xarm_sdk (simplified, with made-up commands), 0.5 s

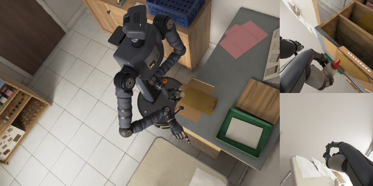R 485 -304 893, 64 -38 -67, 57 -34 74, 0, tips 33 78 94, 29 110 121, 6 40 64, -10 38 59, -22 37 55. L 297 -43 877, 84 50 -23, -41 85 33, 33, tips 15 -21 124, 23 -68 126, 6 -69 126, -10 -43 56, -22 -42 51. Base. Camera 717 -478 2454, -40 18 -90, 81 53 -25
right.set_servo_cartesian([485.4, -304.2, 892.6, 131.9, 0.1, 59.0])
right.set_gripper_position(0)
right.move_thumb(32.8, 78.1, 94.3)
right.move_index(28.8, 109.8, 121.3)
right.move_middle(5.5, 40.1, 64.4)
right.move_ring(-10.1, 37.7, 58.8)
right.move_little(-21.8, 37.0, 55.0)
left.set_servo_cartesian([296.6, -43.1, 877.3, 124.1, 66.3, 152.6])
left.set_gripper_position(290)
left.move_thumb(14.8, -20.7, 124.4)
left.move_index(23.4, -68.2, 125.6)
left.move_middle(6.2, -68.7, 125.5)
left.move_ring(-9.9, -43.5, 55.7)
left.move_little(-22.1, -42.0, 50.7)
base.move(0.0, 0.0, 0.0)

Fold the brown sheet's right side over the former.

right.move_thumb(32.8, 78.0, 94.3)
right.move_index(28.9, 110.3, 120.8)
right.move_middle(5.5, 40.2, 64.5)
right.move_ring(-10.2, 37.7, 59.0)
right.move_little(-20.9, 36.9, 55.7)
left.set_servo_cartesian([346.6, -17.1, 899.5, 191.6, 67.9, 225.2])
left.set_gripper_position(158)
left.move_thumb(15.2, -32.7, 122.4)
left.move_index(22.8, -62.6, 124.2)
left.move_middle(6.0, -63.8, 123.6)
left.move_ring(-10.0, -43.6, 55.6)
left.move_little(-21.7, -42.1, 50.8)
